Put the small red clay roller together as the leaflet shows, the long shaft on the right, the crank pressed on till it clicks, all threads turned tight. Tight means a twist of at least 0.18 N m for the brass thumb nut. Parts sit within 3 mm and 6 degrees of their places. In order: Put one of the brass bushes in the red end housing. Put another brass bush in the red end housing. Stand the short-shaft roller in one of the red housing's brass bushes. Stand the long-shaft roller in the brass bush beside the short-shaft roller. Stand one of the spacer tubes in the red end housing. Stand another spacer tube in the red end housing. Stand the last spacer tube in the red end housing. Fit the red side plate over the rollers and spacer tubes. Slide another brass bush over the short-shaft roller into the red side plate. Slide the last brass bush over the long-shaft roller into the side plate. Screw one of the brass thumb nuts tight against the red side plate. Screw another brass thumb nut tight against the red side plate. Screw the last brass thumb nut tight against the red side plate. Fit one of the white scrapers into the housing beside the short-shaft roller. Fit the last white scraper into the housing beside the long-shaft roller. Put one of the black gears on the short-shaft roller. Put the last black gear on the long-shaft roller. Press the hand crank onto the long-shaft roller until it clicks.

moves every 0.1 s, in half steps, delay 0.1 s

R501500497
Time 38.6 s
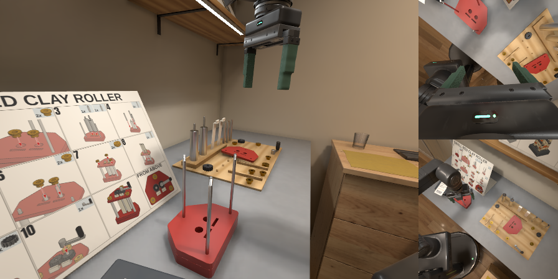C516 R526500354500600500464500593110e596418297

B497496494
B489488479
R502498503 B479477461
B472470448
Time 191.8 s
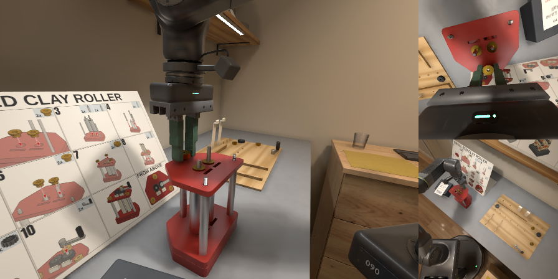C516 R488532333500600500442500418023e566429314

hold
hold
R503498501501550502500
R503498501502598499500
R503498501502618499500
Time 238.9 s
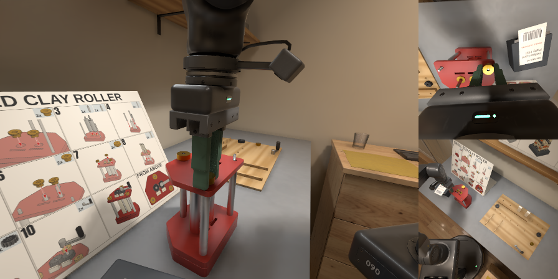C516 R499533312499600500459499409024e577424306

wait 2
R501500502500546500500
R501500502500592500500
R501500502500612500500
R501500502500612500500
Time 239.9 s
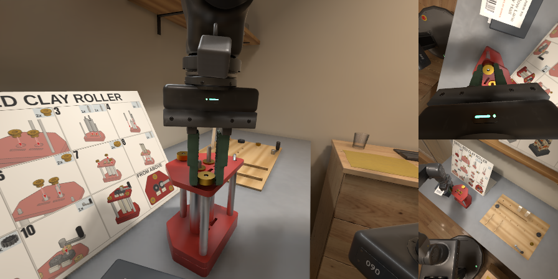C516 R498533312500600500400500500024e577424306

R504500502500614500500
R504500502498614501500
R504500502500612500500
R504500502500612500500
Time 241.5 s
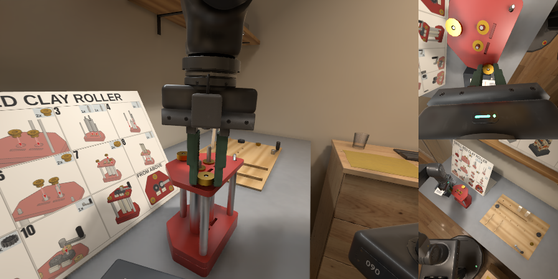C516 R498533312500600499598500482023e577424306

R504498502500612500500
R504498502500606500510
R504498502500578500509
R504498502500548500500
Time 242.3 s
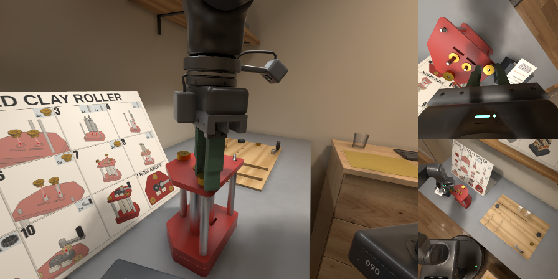C516 R499533312499600500535500406032e577424307

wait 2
R502498499500454500500
R502498499500408500500
R503498501500390500500
R503500501500388500500
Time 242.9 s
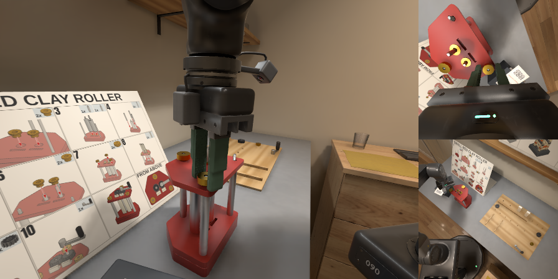C516 R499533312500600500563500423032e577424306

R501500502500388500500
R500500500500388500500
R502498499501388502500
R502498499501388502500
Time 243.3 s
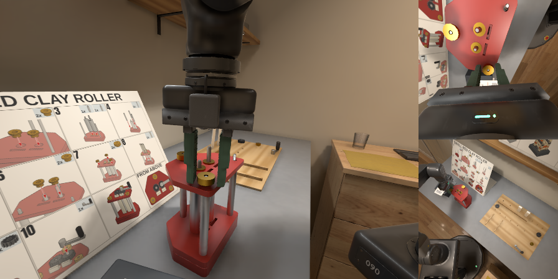C516 R499533312500600500600500495032e576424306

R503498501500388500500
R503498501502388499500
R502498499502388499500
R502500499500388500500
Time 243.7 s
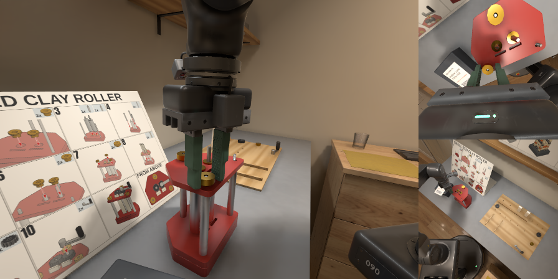C516 R499533312500600500571500570032e577424306

R501500502500388500500
R503498501500388500500
R502498499500388500500
R502498499501388502500
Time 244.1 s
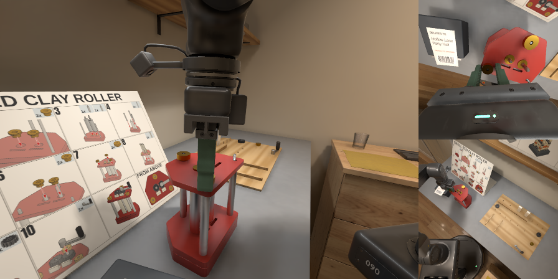C516 R499533312500600500495500600032e577424306

R502500499501388502500
R503500501500388500500
R501500502502388499500
R501498502503388501500
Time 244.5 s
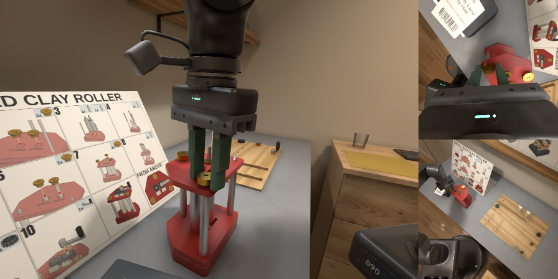C516 R499533312499600500423500564032e577424306

R502498499500388500500
R502498499500392500468
R502498499500420500500
R502498499500452500500
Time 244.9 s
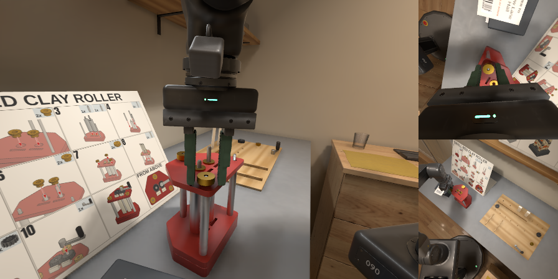C516 R498533312500600500401500487032e577424306

R503500501500478500500
R503500501
hold
hold
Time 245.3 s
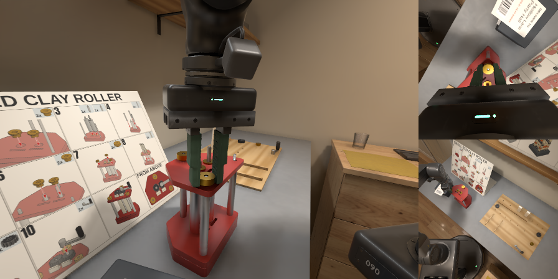C516 R498533312500600500406500465023e577424306

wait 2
R503500501501550502500
R503500501500598500500
R503500501498616501500
R503500501498618501500
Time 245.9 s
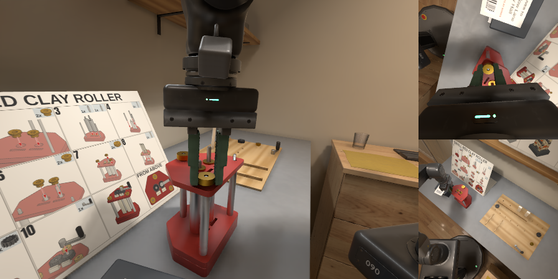C516 R498533312500600500400500500023e577424306

R503500501500618500500
R503500501500618500500
R503500501500618500500
R503500501500618500500
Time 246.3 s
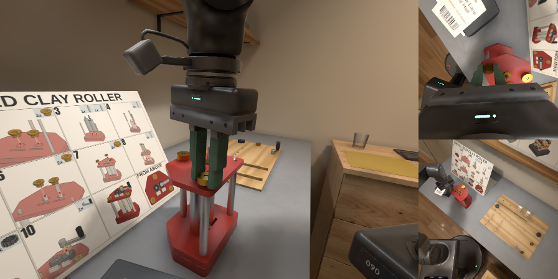C516 R499533312499600500436499577023e577424306

R503500501500618500500
R503500501498618501500
R501500502498618501500
R501500502498616501500
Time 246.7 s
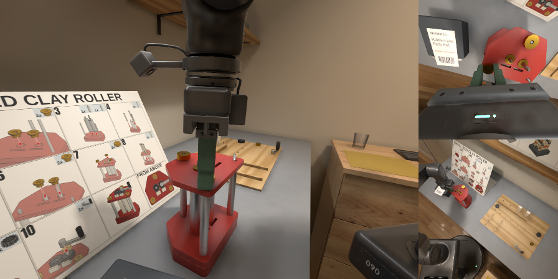C516 R499533312500600500518500598023e577424306

R501500502498604501500
R501500502498590501500
R503500501498574501500
R503500501498560501500
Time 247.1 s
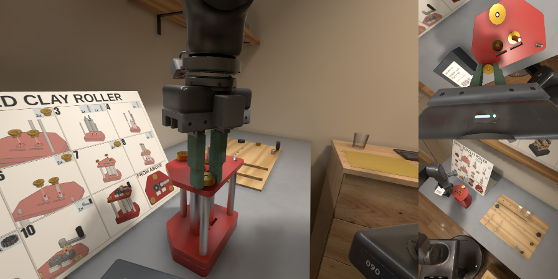C516 R499533312500600500581500558023e577424306

R503500501500550500500
R501500502500540500500
R502500503500522500500
hold
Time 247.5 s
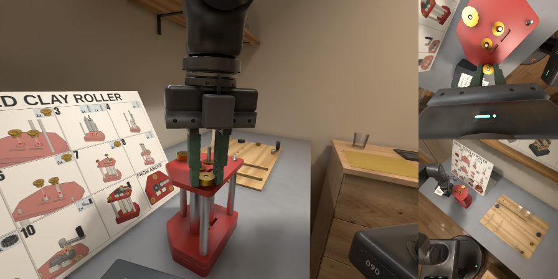C516 R499533312500600500597500523023e577424306

hold
R503500501500528500500
R503500501500554500500
R503500501498556501500
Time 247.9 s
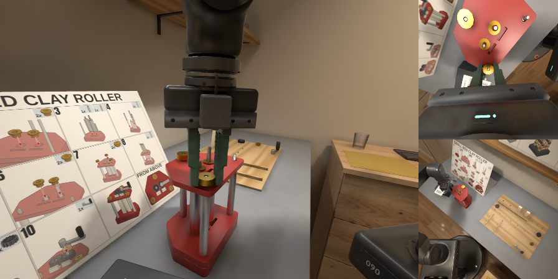C516 R499533312500600500599500512023e577424306

R504500502498546501500
R504500502500528500500
hold
hold
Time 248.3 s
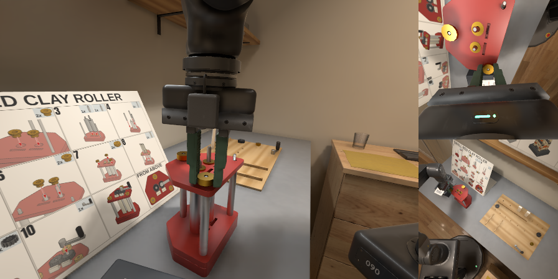C516 R498533312500600500598500479023e577424306

R504500502500528500500
R504500502500554500500
R504500502500558500500
R503500501500548500500
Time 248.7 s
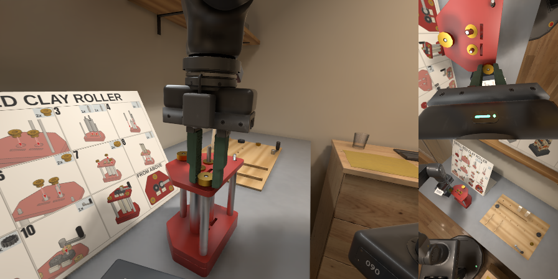C516 R498533312499600500592500460023e577424306

R503500501500530500500
hold
hold
R503500501500510500500
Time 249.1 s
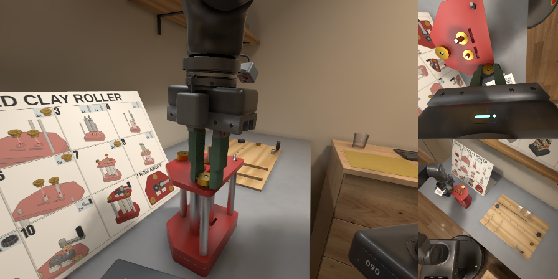C516 R499533312499600500581500441023e577424306

R503500501500518500500
R503500501500522500500
R503500501500518500500
R503500501500512500500
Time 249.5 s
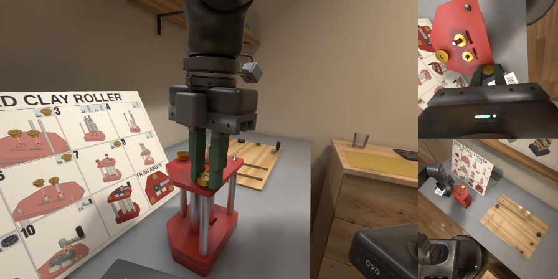C516 R499533312499600500576500435023e577424306

hold
hold
R503500501500504500510
R503500501500504500509
hold
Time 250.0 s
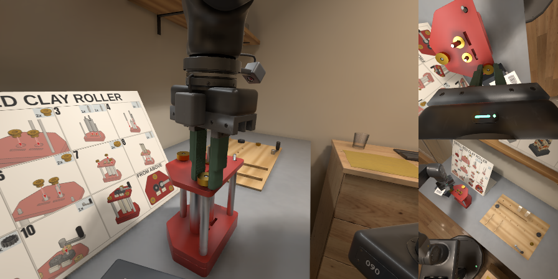C516 R499533312499600499573500432023e577424306

hold
hold
R500498500
hold
hold
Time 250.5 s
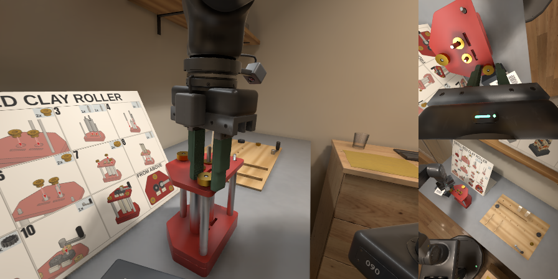C516 R499533312500600499572500431032e577424306

hold
R503486501
R504472502500498500500
R511464512500494500500
R522466526500490500500
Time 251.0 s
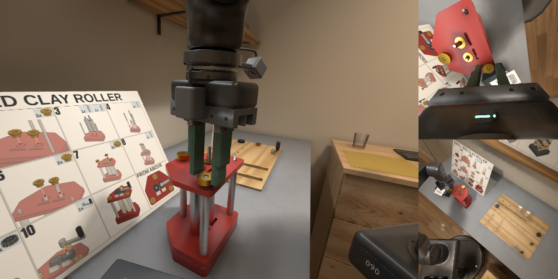C516 R499530312500600499572500431032e578424307

R542478552500484500500
R558492577500476500500
R566504598500470500500
R565512613502466499500
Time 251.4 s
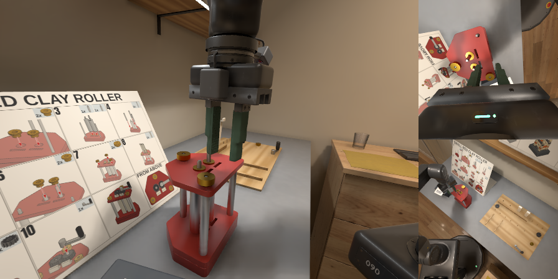C516 R507526323500600499580500440032e586421310

R558518621502464499500
R553520624503464501505
R551522625503464501500
R551522625502464499500
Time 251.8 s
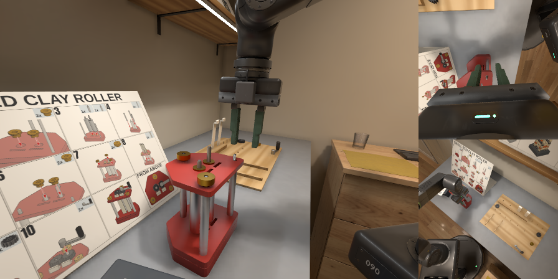C516 R519529348499600499593500463032e590420317

R548522627502464499500
R548522627502464499500
R548522627502464499500
R546522628502464499500
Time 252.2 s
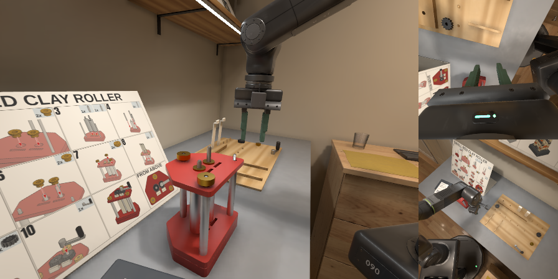C516 R529534375500600499599500488037e587422326

R546524628503464501500
R546524628503464501500
R545522629502464499500
R543522630502464499500
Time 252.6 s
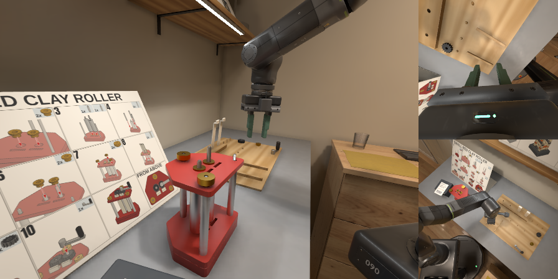C516 R539539402499600499599501515037e583426341

R542522628502464499500
R542522628503466501500
R540522629503466501500
R540522629502464499500
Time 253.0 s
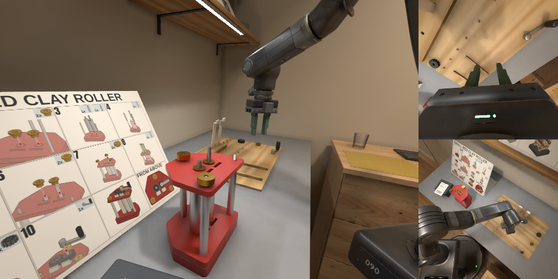C516 R548544430499600499591501540037e580435359

R540522629502464499500
R540524629503464501500
R537528624503466501500
R533534613502468499500
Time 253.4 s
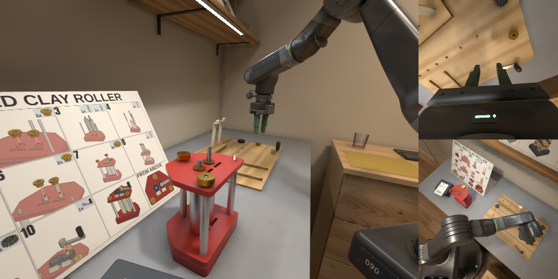C516 R556549458499600499577501563037e579448379

R524542585502476499500
R515546554503486501500
R507536524503494501500
R501524506
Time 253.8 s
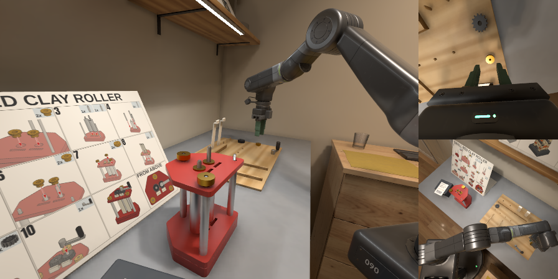C516 R562557477500600499565501576037e580463393

R499510498
hold
hold
hold
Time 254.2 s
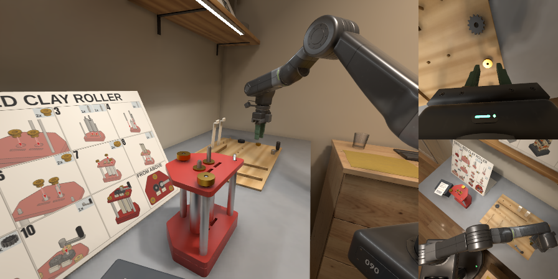C516 R562561478500600500564500577037e579465394

hold
hold
R498498497
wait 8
R501508497
R502518496
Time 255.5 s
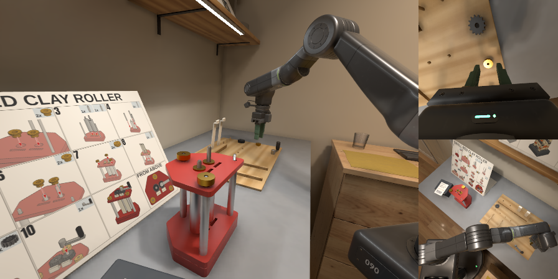C516 R562561478500600500564500576037e579465394

R502528496
R501532497502498499500
R499528498
R499518498500500500463
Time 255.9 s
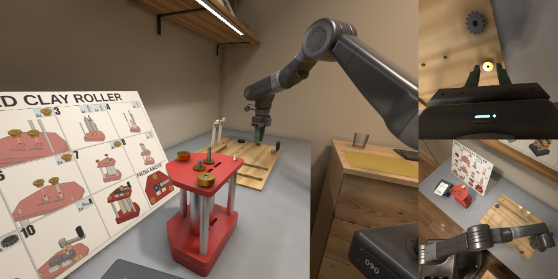C516 R562566478500600500564500577037e579467395

R501510497
R501504497
hold
hold
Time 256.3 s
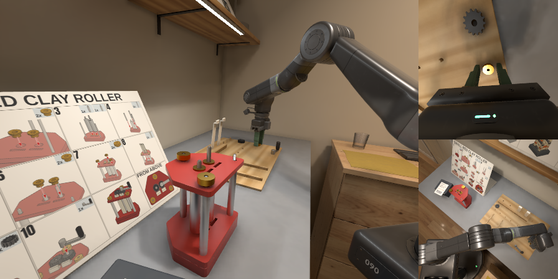C516 R562569477500600500564500577037e578468396

hold
hold
hold
R500486500
R500470496500498500500
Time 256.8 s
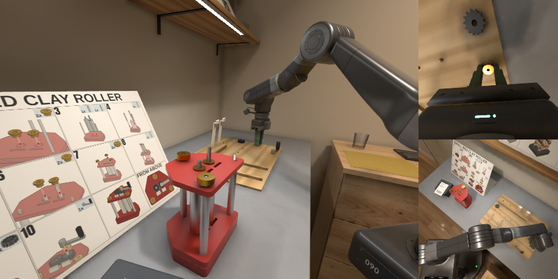C516 R562569477500600500564500577025e578468396

R495452480500488500500
R486444460500474500500
R474444432500452500500
R467452406500434500500
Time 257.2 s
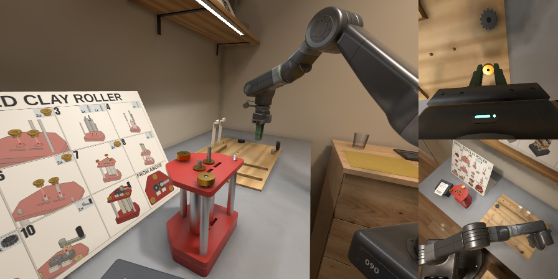C516 R560559472500600500553500585025e579462391

R464460394500424500500
R462466390500422500500
R460468391499422498500
R460468391499422498500
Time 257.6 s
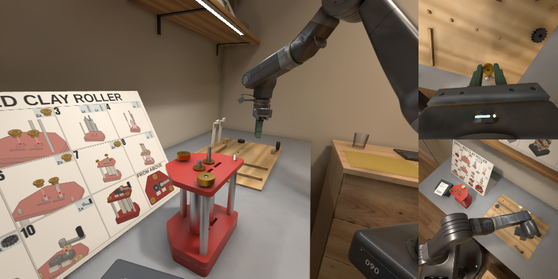C516 R552551449500600501499499600025e578446375

R462470390500422500500
R462470390498422501500
R462468390498422501500
R463468392498422501500
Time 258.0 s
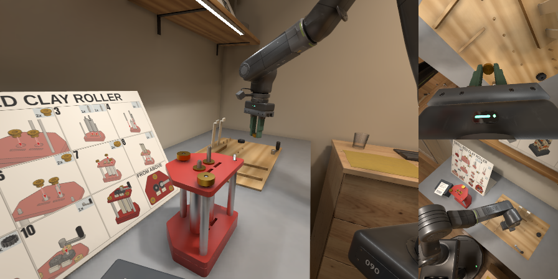C516 R544545426500600500444500583025e578435359

R463468392500422500500
R462468390500422500500
R462468390500422500500
R462468390498422501500
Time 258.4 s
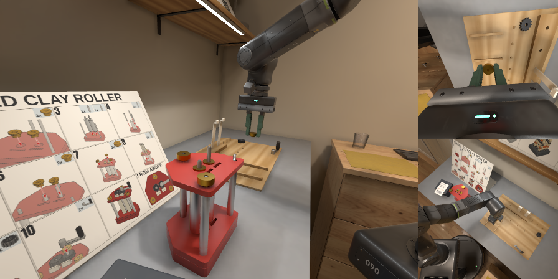C516 R536538403500600501407499538025e580428342

R460468391497422499500
R460468391499422498500
R462466390500422500500
R462466390498422501500
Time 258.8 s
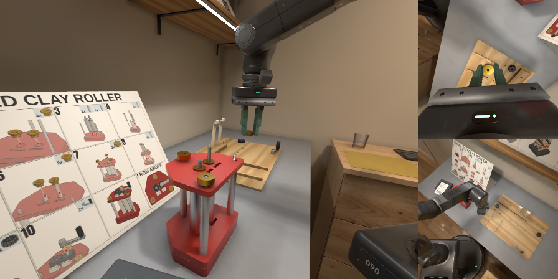C516 R527532379500600501402501480025e585423329

R462466390498422501500
R460468391498422501500
R461470393498422501500
R462474395498424501500
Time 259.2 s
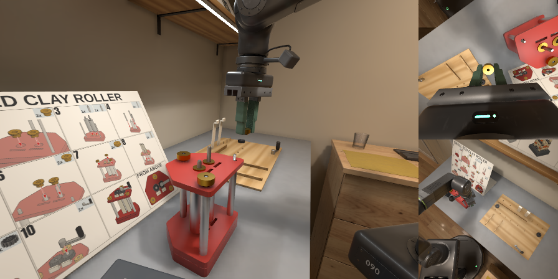C516 R519525356500600501430500429025e590421319

R467486406500434500500
R472500424500446500500
R481516451497466499500
R490528475497482499500
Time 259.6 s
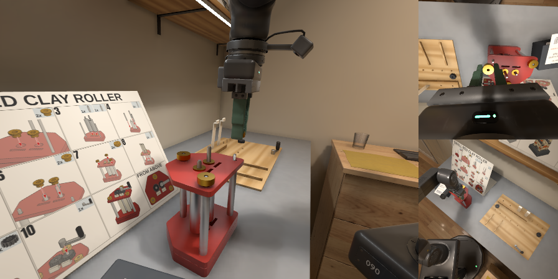C516 R513523338500600501468501405025e591420314

R498528492
R499518498
hold
hold
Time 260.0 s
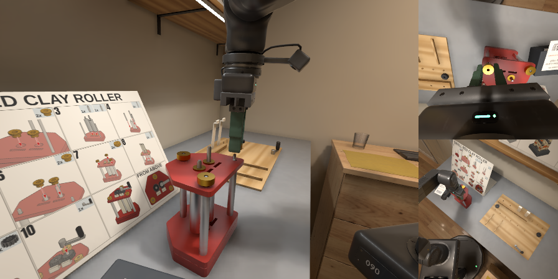C516 R512528336500600500473500404025e588421314

hold
hold
hold
R503500501
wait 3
R502500499501500502500
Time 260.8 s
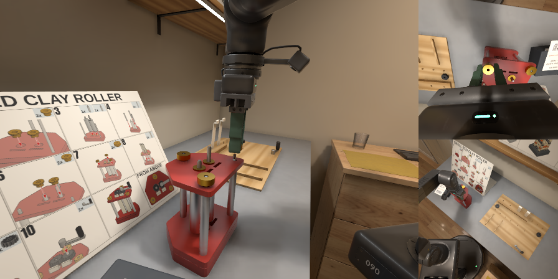C516 R512528336500600500473500404025e588421314

R502502499
R502508499
R502512499
R501516502
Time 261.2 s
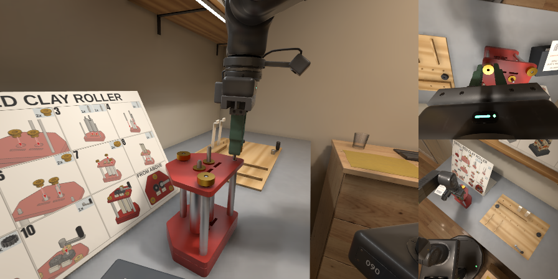C516 R512530336500600500473500404025e587421314

R501516502
R502510499
hold
hold
R502502499500548500500
